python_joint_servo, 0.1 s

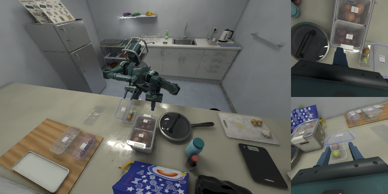R joints 105 -10 -88 106 -144 93 96, 413 189 1002, 87 32 -37, 35 -94 0, 57. L joints 114 70 -73 85 84 -115 -148, 441 482 1077, 30 10 -95, 33 -94 1, 0. Torso joints 246. Base. Camera 830 733 1640, -56 -45 -69, -60 80 -4
right.servo_j([1.835, -0.170, -1.542, 1.846, -2.505, 1.618, 1.680])
right.gripper.move(0.057)
left.servo_j([1.995, 1.228, -1.265, 1.489, 1.472, -2.014, -2.591])
left.gripper.move(0.000)
torso.move(0.246)
base.move(0.000, 0.000, 0.000)

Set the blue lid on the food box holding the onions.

right.servo_j([1.843, -0.240, -1.558, 1.788, -2.536, 1.599, 1.698])
right.gripper.move(0.052)
left.gripper.move(0.001)
